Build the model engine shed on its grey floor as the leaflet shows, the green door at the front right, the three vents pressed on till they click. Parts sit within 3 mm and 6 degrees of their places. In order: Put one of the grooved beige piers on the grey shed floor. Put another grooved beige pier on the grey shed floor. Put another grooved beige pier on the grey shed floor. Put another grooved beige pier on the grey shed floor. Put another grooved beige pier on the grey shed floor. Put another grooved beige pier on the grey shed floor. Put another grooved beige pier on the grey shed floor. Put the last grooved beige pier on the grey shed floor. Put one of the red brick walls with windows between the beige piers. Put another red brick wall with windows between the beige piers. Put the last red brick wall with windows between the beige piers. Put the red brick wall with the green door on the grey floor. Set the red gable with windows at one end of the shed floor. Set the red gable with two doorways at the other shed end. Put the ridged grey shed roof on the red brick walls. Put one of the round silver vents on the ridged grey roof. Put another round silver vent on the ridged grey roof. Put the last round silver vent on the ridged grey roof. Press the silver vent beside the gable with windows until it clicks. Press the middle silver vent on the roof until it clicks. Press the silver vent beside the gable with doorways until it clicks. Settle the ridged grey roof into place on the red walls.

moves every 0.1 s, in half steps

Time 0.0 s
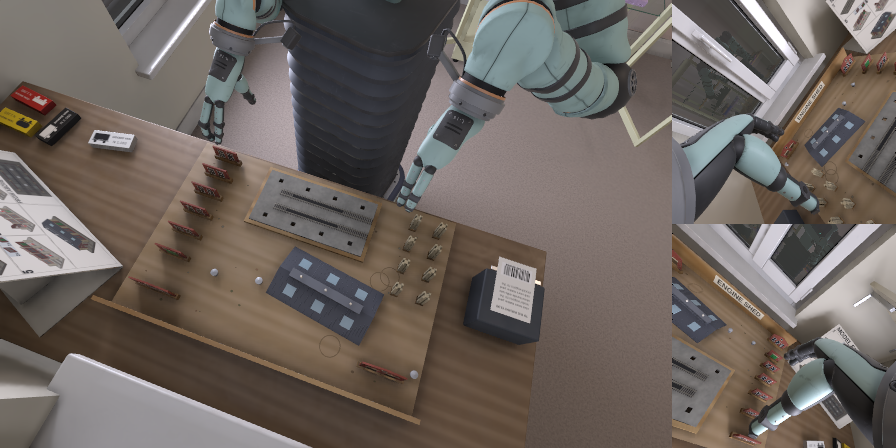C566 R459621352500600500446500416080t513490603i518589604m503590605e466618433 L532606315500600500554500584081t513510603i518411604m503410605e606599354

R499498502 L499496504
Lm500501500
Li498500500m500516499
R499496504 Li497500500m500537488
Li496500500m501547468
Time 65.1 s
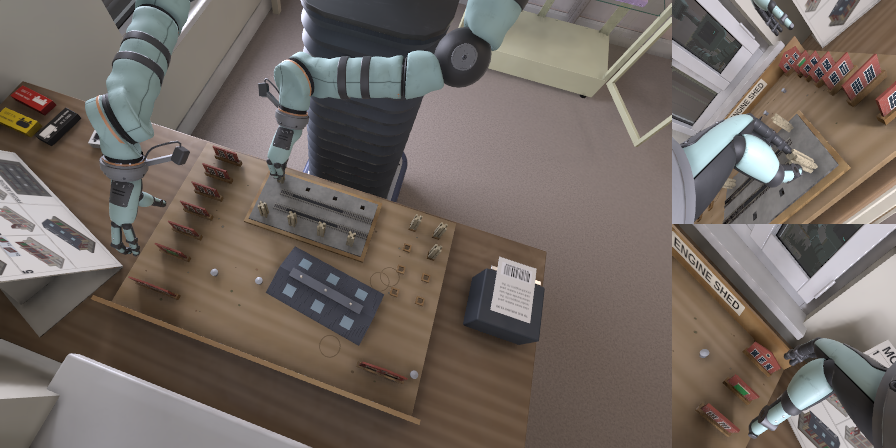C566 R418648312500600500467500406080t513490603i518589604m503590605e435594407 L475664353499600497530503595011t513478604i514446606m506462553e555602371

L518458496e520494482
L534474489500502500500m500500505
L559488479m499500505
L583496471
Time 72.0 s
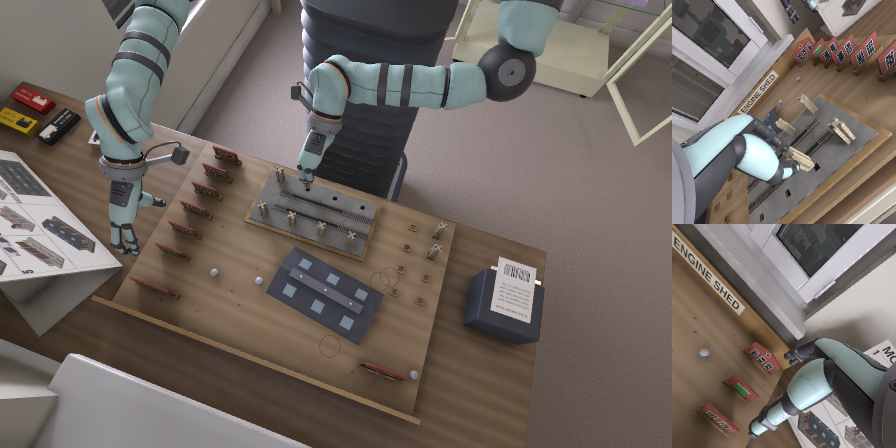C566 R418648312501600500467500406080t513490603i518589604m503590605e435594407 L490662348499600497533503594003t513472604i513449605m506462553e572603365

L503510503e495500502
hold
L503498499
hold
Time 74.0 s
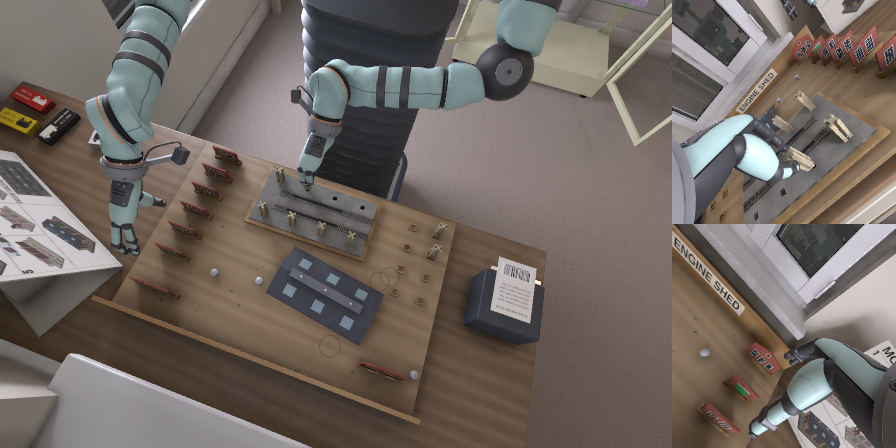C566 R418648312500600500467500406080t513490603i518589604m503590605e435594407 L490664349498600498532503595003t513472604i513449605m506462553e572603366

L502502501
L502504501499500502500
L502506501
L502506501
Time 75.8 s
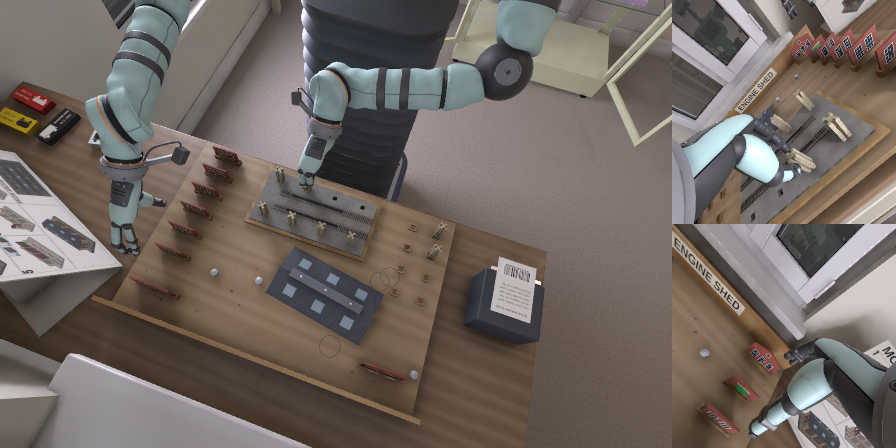C566 R418648312500600500467500406080t513490603i518589604m503590605e435594407 L490665348497600497532503595009t513475604i513445605m506462553e572603366

L515458495i500494500m500502506
L529472485m499500505e526488482
L554486471m499499504e548484475
L575494458e567480474
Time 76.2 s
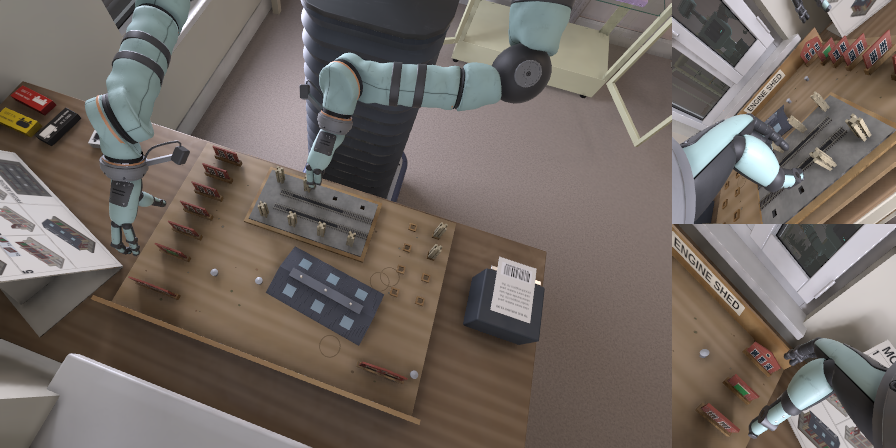C566 R418648312501600500467500406080t513490603i518589604m503590605e435594407 L497658345498600497532504595019t512482604i513438605m505464560e579601362

L586498453501500498500m500500502e577476475
L588498452e578470480
L591498451e577464484
L589498450501502498500e575460487
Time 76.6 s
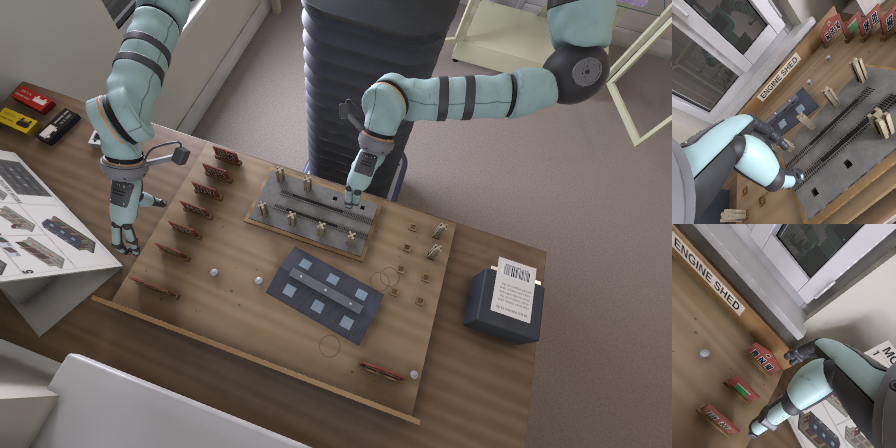C566 R419647312500600500467500406080t513490603i518589604m503590605e435594407 L516658334498600497532503595019t512482604i513438605m505464562e597595358

L588498452e570460490
L588498452e567460493
L587498449e561458497
L587496449e558456500
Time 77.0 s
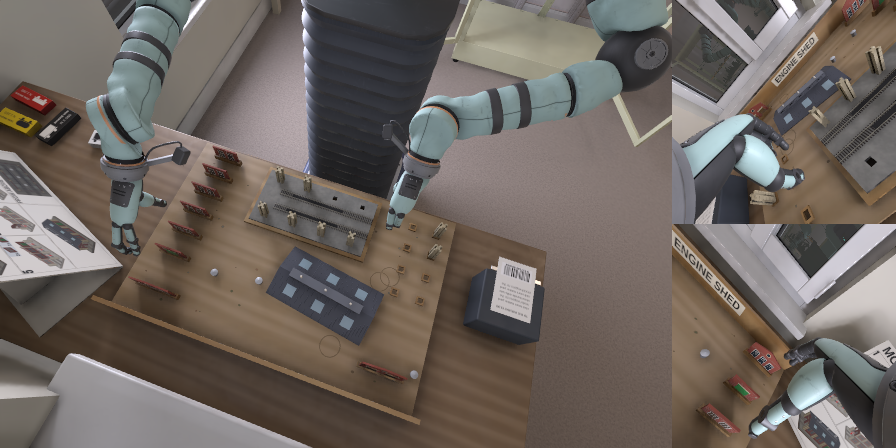C566 R419648312500600500467500406080t513490603i518589604m503590605e435594407 L536658322499600498533502594019t512482604i513438605m505464562e612586357

L588496452e552458502
L586498453501502498500e545460504
L573498459e533468504
L556502470e522478504
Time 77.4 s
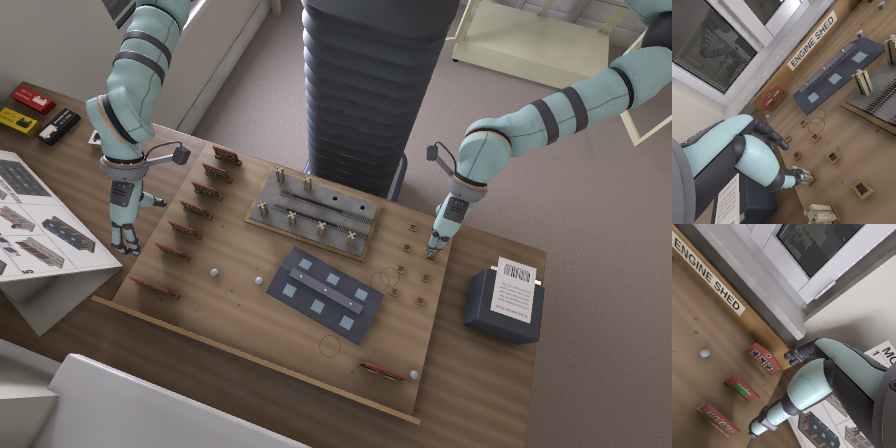C566 R419647312500600500467500406080t513490603i518589604m503590605e435594407 L554658312499600498534502594019t512482604i513438605m505464562e622577358

L532516484
L512524496
L502516501
hold
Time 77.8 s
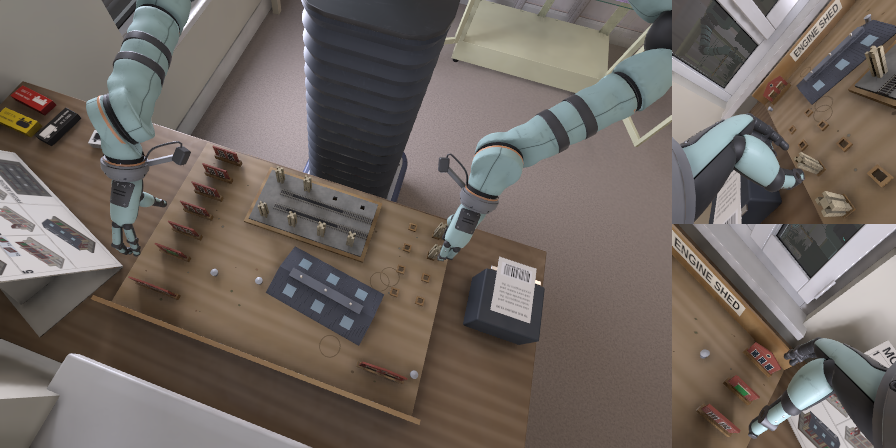C566 R419647312500600500467500406080t513490603i518589604m503590605e435594407 L558662309499600498534502594019t512482604i513438605m505464562e623578358

hold
hold
L501498503
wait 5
L497496503
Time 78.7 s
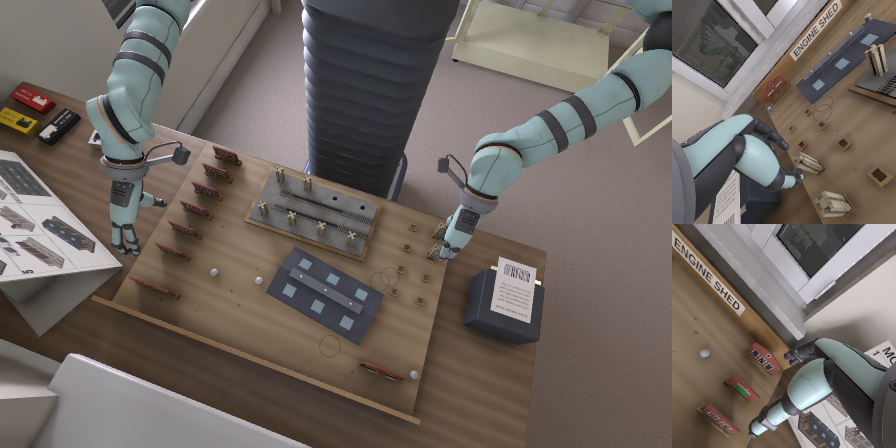C566 R419647312500600500467500406080t513490603i518589604m503590605e435594407 L558663309499600498534502594019t512482604i513438605m505464562e623578359

hold
hold
hold
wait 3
L501508503t500496500i500504500
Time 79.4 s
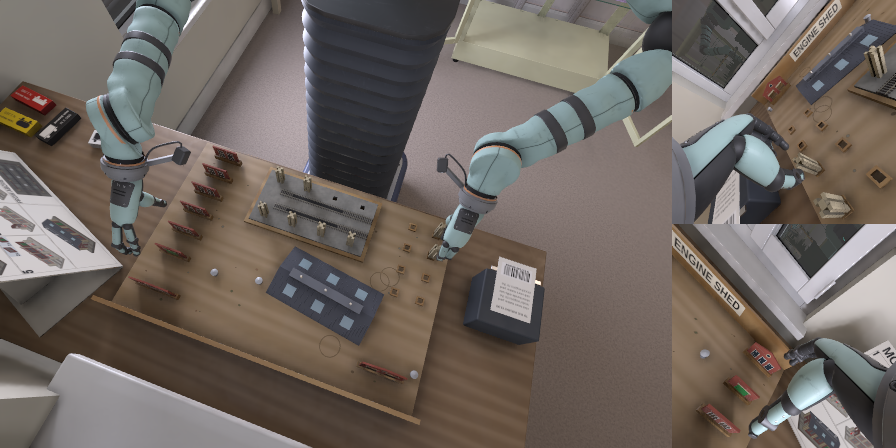C566 R419647312500600500467500406080t513490603i518589604m503590605e435594407 L558663309499600498534502594019t512482604i513438605m505464562e623578359

L501518503500498500500
L499518502i500504500
L499514502t500497500i500504500
L499508502t500497500i500504500
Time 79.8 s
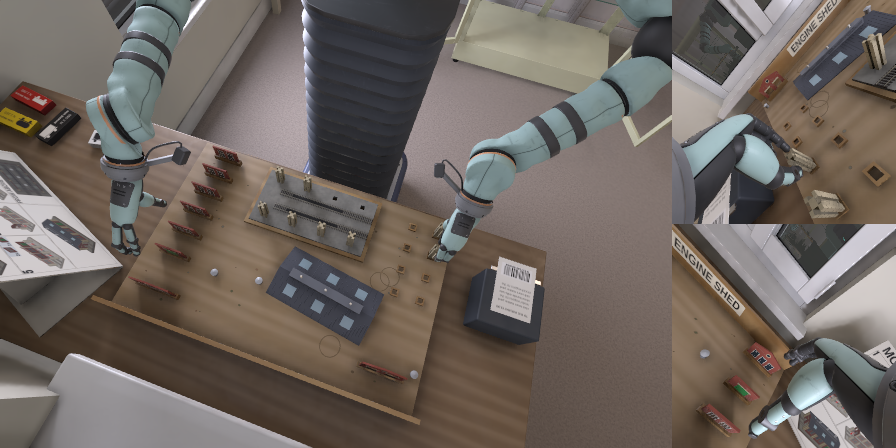C566 R419647312500600500467500406080t513490603i518589604m503590605e435594407 L558667309499600498533502594012t513478604i513443605m505464562e621581359

Li500504500
Lt500497500i500505500
L501496503t500497500i500505500
Lt500497500i500505500
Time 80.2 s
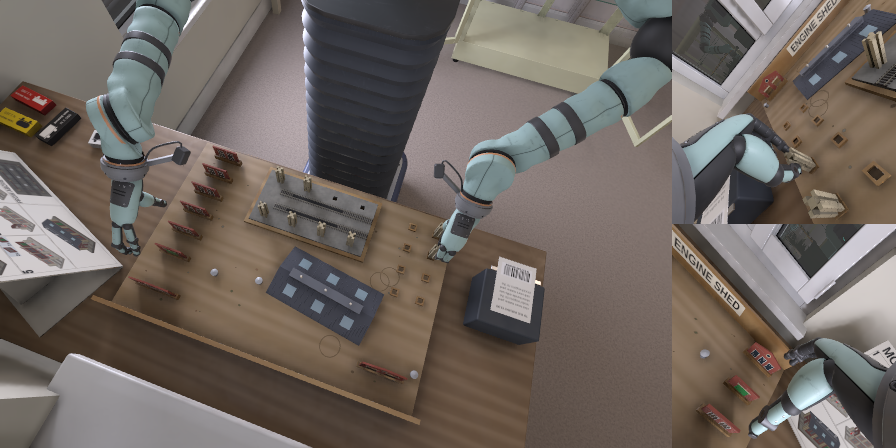C566 R419647312500600500467500406080t513490603i518589604m503590605e435594407 L558667309499600498533502594006t513475604i513448605m505464562e621581359

Lt500497500i500505500
L499492502t500497500i500505500
L499488502t500499500i500503499
L499484502t500494498i501506497m500500498
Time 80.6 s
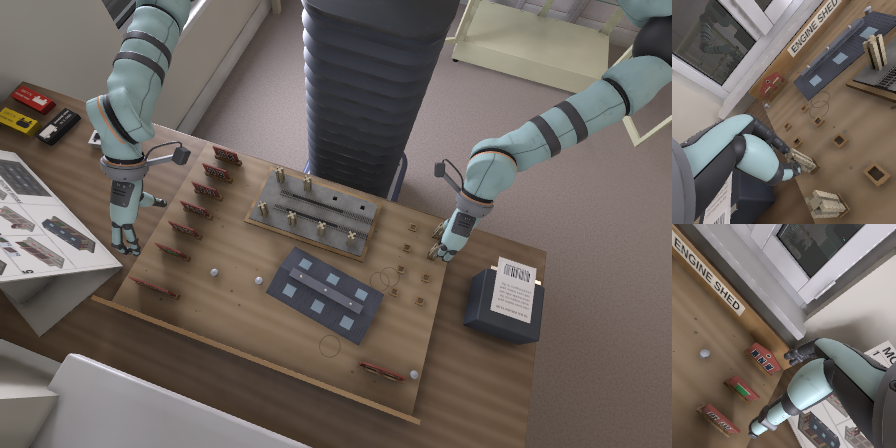C566 R419647312500600500467500406080t513490603i518589604m503590605e435594407 L558666309499600498533502594005t513475605i513451606m505464562e622581359

L499482502t501492498i502507497m500500497
Lt501491498i501508498
L501494503m500500497
Lm500500497
